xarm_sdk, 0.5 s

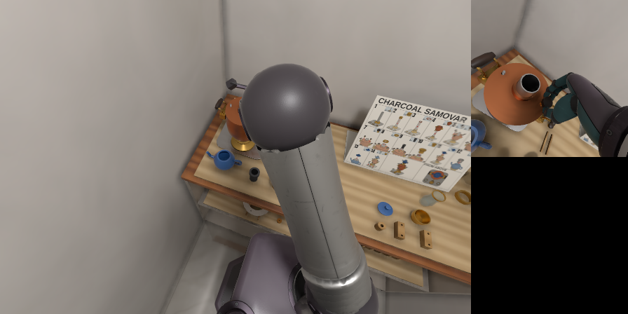R 567 290 254, -1 0 -100, 100 9 -1, 19, tips 12 29 124, 24 62 125, 7 63 125, -10 40 59, -21 40 54. Base. Camera 5 179 858, 48 18 -86, 35 -94 0
arm.set_servo_cartesian([566.9, 289.8, 254.5, -179.4, -0.1, 95.0])
arm.set_gripper_position(164)
arm.move_thumb(12.2, 28.9, 123.8)
arm.move_index(23.8, 62.0, 125.1)
arm.move_middle(6.6, 62.9, 125.3)
arm.move_ring(-9.6, 39.9, 58.9)
arm.move_little(-21.3, 40.2, 53.8)
base.move(0.0, 0.0, 0.0)

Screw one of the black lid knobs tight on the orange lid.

arm.set_servo_cartesian([567.8, 289.9, 255.5, -180.1, -0.3, 63.1])
arm.set_gripper_position(20)
arm.move_thumb(20.2, 59.9, 110.8)
arm.move_index(21.8, 48.2, 120.1)
arm.move_middle(5.1, 47.9, 118.3)
arm.move_ring(-10.5, 41.6, 56.4)
arm.move_little(-21.4, 41.4, 51.2)
base.move(0.1, -0.2, 0.0)
